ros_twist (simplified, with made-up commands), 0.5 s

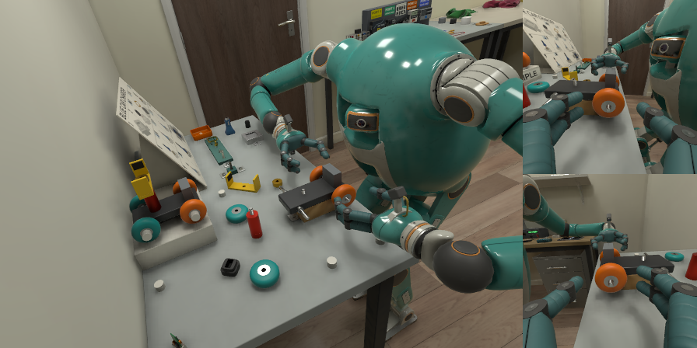R 313 20 75, 1 99 -13, 100 -1 0, 72, tips 0 -45 145, 12 44 147, -12 44 147. L 313 217 74, -1 -99 -14, -100 1 0, 72, tips 0 45 145, 12 -44 146, -12 -44 146. Base. Camera 635 615 489, -24 -80 -54, -91 38 -16

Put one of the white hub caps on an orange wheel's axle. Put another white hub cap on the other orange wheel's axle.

right_twist: {linear: {x: 0.001, y: -0.003, z: 0.009}, angular: {x: 0.00, y: 0.00, z: 0.00}}
right_gripper: {position: 0.072}
right_thumb: {thumb_x: 0.000, thumb_y: 0.000, thumb_z: 0.000}
right_index: {index_x: 0.000, index_y: 0.000, index_z: 0.000}
right_middle: {middle_x: 0.000, middle_y: 0.000, middle_z: 0.000}
left_twist: {linear: {x: 0.001, y: 0.004, z: 0.007}, angular: {x: 0.00, y: 0.00, z: 0.00}}
left_gripper: {position: 0.072}
left_thumb: {thumb_x: 0.000, thumb_y: 0.000, thumb_z: 0.000}
left_index: {index_x: 0.000, index_y: 0.000, index_z: 0.000}
left_middle: {middle_x: 0.000, middle_y: 0.000, middle_z: 0.000}
cmd_vel: {linear: {x: 0.001, y: 0.000}, angular: {z: 0.000}}
